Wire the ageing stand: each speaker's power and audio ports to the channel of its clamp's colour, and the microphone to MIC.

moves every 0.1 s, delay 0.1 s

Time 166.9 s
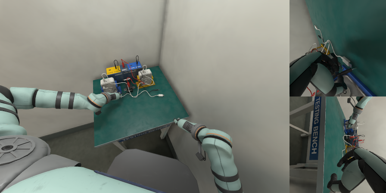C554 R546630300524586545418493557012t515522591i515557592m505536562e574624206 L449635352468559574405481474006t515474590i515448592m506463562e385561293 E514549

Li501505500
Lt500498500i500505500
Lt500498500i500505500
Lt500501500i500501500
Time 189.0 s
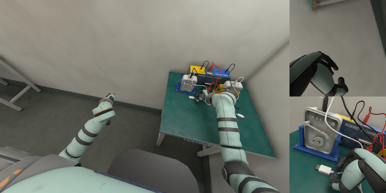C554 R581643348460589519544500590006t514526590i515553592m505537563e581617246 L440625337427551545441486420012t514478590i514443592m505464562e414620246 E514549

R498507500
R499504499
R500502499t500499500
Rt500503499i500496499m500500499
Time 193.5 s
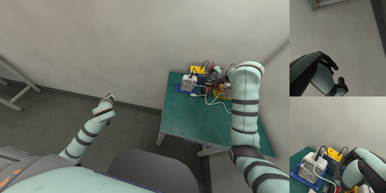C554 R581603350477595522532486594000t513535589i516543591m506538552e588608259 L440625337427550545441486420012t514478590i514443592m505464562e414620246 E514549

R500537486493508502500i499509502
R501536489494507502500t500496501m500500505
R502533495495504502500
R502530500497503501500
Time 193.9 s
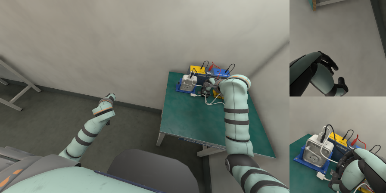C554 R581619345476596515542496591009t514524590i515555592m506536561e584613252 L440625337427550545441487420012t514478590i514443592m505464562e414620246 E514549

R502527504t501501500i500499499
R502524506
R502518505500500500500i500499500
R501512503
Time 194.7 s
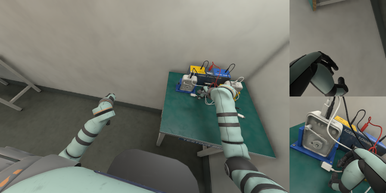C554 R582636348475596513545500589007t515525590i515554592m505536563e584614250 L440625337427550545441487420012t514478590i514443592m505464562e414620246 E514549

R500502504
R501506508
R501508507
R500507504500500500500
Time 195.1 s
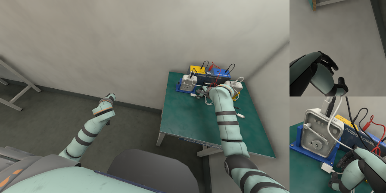C554 R583638350475596513545500589007t515525590i515554592m505536563e584614251 L440625337427550545441486420012t514478590i514443592m505464562e414620246 E514549

R500506501
R500505499
hold
hold
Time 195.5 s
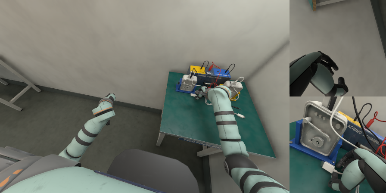C554 R583642351475596512545500589007t515525590i515554592m505536563e584614252 L440625337427550545441487420012t514478590i514443592m505464562e414620246 E514549

hold
R500499499498500497500
R500499499497500494500
R500499499497500493500
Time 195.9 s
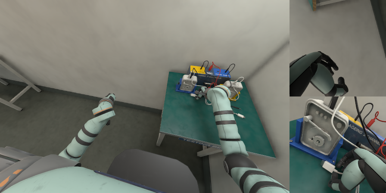C554 R583642351478597511545500589007t515525590i515554592m505536563e583614252 L440625337426550545441486420012t514478590i514443592m505464562e413620246 E514549

R500499499497500494500
R500498499498500496500
hold
hold
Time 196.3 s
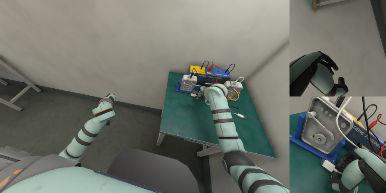C554 R583642351486599507545500589007t515525590i515554592m505536563e583613254 L440625337427550545441487420012t514478590i514443592m505464562e414620246 E514549

Rt500502500i500497500
Rt500504500i500495500
Ri501495500
Ri501495500
Rt500502500i501495500
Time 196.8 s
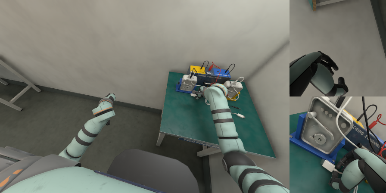C554 R583642351486599507545500589002t515528590i515550592m505536563e582613254 L440625337427550545441487420012t514478590i514443592m505464562e414620246 E514549

R500499499t500502500i500495499
Rt499503500i500495499
Rt500504500i501495499
Rt500502499i500498499m500500499
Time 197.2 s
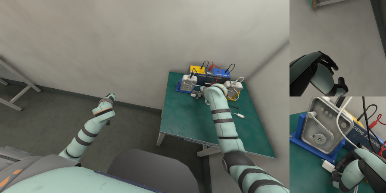C554 R583642351486599507545500589000t515530591i516544592m505536563e582613254 L440625337427550545441487420012t514478590i514443592m505464562e414620246 E514549

Rt501505497i501495497m500500498
Rt501506497i501494496m500500497
Rt501507497m500500497
Ri502493496m500500497
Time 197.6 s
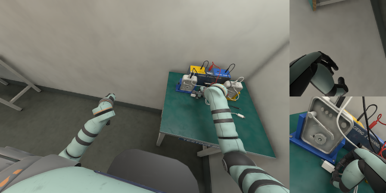C554 R583642351486599507545500589000t515530591i516544592m506536561e582613254 L440625337427550545441487420012t514478590i514443592m505464562e414620246 E514549

Rm500500497
hold
Ri496495497m500500497
Rt501505497i498497498
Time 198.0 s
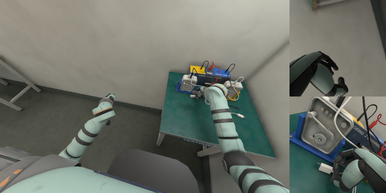C554 R583642351486599507545500589000t515533590i520540590m506536557e582613254 L440625337427550545441487420012t514478590i514443592m505464562e414620246 E514549

Rt501506497i498495497m500500497
Rt501507497i500494496m500501498
hold
Rt502508496i500493496
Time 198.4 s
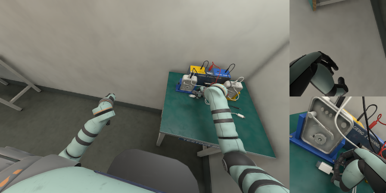C554 R583642351486599507545500589000t514534590i518540590m506537554e582613254 L440625337426550545441487420012t514478590i514443592m505464562e414620246 E514549

Ri501492495
Rt503509495i502491494m500500501
Rt503510495
R499498497500500501500t503511494i502490493
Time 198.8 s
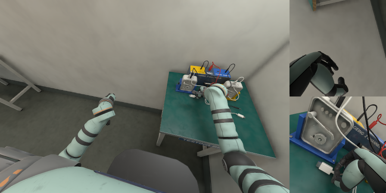C554 R583642351486599507545500589000t513533590i516541591m506537554e582613254 L440625337427550545441487420012t514478590i514443592m505464562e414620246 E514549

R498498491501498503500m500500499
R497499484502496506500t503512493i502489492
R496500479503494509500t504512493
R496500477503493512500
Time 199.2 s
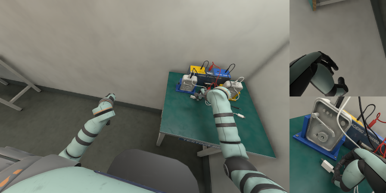C554 R581642345477597509540501592000t513534590i517541591m506537553e584616247 L440625337427551545441487420012t514478590i514443592m505464562e414620246 E514549

R496501481504492513500
R497502486504491513500
R498503489504491513500m500501499
R498503490504492513500
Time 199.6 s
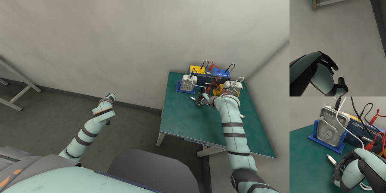C554 R579643339459591510528502596000t513534590i517541591m506537553e587617241 L440625337427550545441487420012t514478590i514443592m505464562e413620246 E514549

R499502490504493513500
R498501491504493512500
R499501493503494509500
R499500495502496506500
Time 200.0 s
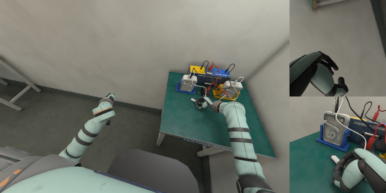C554 R578644335442581510517501598000t513534590i517541591m506538552e590617236 L440625337426550545441487420012t514478590i514443592m505464562e413620246 E514549

Rt503506496i501496495m500499503
Rt502498499i499506499m500499505
Rt502493501i499511501m500499507
Rt501493501i498510501m500499504
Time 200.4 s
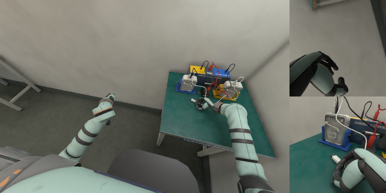C554 R578644334439579509515500599000t514533589i516544590m506537556e590617235 L440625337426550545441486420012t514478590i514443592m505464562e413620246 E514549

Rm500500502
Rm500500504
Rm500499503
Rm500500502
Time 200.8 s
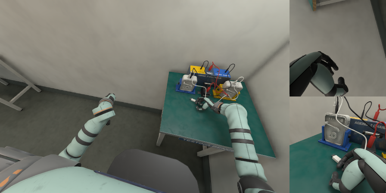C554 R578644334439579509515500599005t514527590i515552591m506536561e590617235 L440625337426550545441486420012t514478590i514443592m505464562e413620246 E514549

hold
hold
hold
hold
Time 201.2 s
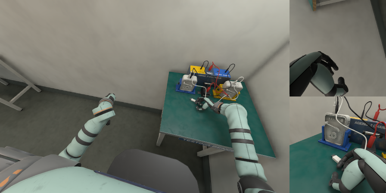C554 R578644334439579509515500599005t514526590i515552591m506536562e590617235 L440625337426550545441486420012t514478590i514443592m505464562e413620246 E514549

hold
hold
R501489500500501500500
R503481500500504501500
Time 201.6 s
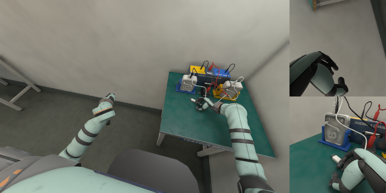C554 R578644334439579509515500599005t514526590i515552591m506536562e590617235 L440625337426550545441486420012t514478590i514443592m505464562e413620246 E514549

R505485502500510501500
R508492504501515501500
R509496504501517501500
R509497504501517501500
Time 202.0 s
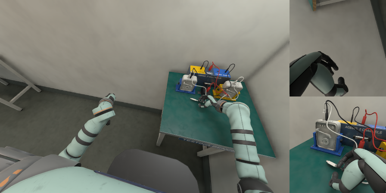C554 R581639336441578520532500595005t514527590i515552591m506536562e590618234 L440625337426550545441486420012t514478590i514443592m505464562e413620246 E514549

R507497504501515501500
R506498503500513501500
R504498502500509501500
R502498501501506500500
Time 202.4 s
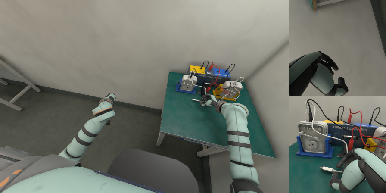C554 R584638339445577533552501586005t514527590i515552591m506536562e584620233 L440625337426550545441486420012t514478590i514443592m505464562e414620246 E514549

hold
hold
hold
R500503501500497501500
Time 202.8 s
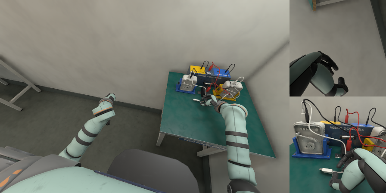C554 R585638339446577535555500584005t514527590i515552591m506536562e583621233 L440625337427550545441487420012t514478590i514443592m505464562e414620246 E514549

R501507502500493501500
R501509503500491501500
R501511504500491501500
R501508505501493500500
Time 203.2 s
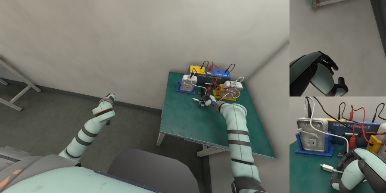C554 R585642341441576528544501590005t514527590i515552591m506537562e587619235 L440625337427550545441487420012t514478590i514443592m505464562e413620246 E514549

R500505504501495500500m499500501
R499503504
R498501504500499500500
R498500503i500500501
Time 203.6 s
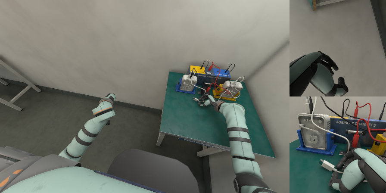C554 R585644342440575527540500592005t514526590i515552591m505536562e588618237 L440625337426550545441487420012t514478590i514443592m505464562e413620246 E514549

hold
Ri500501501
hold
Ri500502500
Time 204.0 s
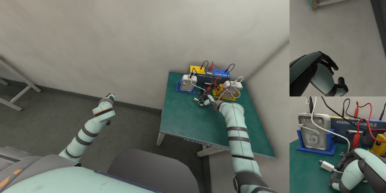C554 R585645343440575527540499592004t514527590i515551592m505536562e588618238 L440625338426550545441487420012t514478590i514443592m505464562e414620247 E514549

hold
R496499498
R494499495m501501500
R493499494i499502500
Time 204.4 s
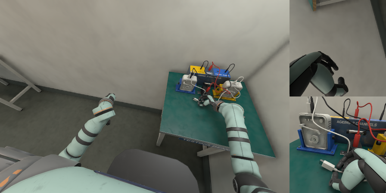C554 R584645342440575527540500592005t514527590i515552592m505536563e588618237 L440625338426550545441486420012t514478590i514443592m505464562e413620247 E514549

R494499493499499500500
R495498492i500499500
R496499493m499499500
R497499496
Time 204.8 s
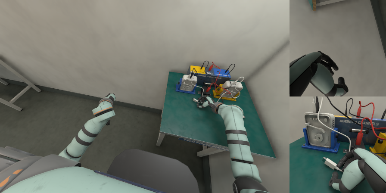C554 R582645339440576525539500592006t514527590i515553592m506537562e587619235 L440625337426550545441487420012t514478590i514443592m505464562e414620246 E514549

hold
hold
R501498501
R502498501t500502500i500497500
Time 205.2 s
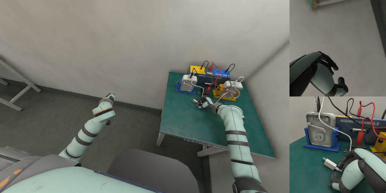C554 R581645339440576525539501592005t514526590i515552592m505536562e587619234 L440625337426550545441486420012t514478590i514443592m505464562e413620246 E514549

Rt500504500i500495500
R501499500i501495500
Rt500503500i501494499
Rt500503500i501494499
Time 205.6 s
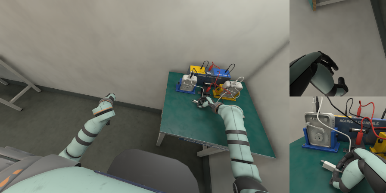C554 R582645340440576525539501592000t514530590i516547592m505536562e587619235 L440625337426550545441487420012t514478590i514443592m505464562e413620246 E514549

Rt500503500i500495499
Rt500502498i500497498
Rt501507496i501492495m500500498
Rt502512493i503488492m500500497
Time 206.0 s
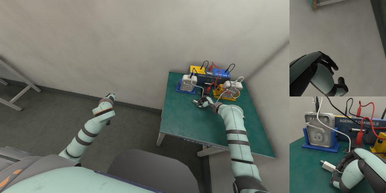C554 R582645340440576525539501592000t514530591i516545592m505536562e587619235 L440625337426550545441487420012t514478590i514443592m505464562e414620246 E514549

Rt502513493
Rm500500497
Rt501510495i502491495
Rt501507497i501493497m500500497
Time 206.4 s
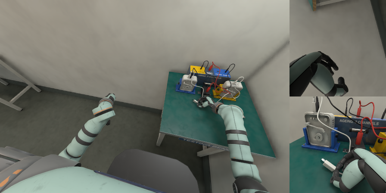C554 R582645340440576525539501592000t515532590i516544591m505536558e587619234 L440625337426550545441487420012t514478590i514443592m505464562e413620246 E514549

Rt501504498i501496498
hold
R499498499m500501501
R500494499m500501502
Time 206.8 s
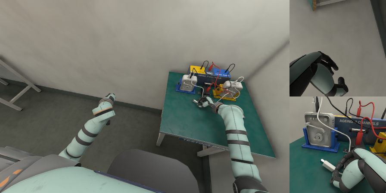C554 R582645340440576525539501592000t515531590i516544592m505536556e587619234 L440625337426550545441486420012t514478590i514443592m505464562e413620246 E514549

R501489499
R503483499m500500502
R504479498t500505497i500495497
R503478498
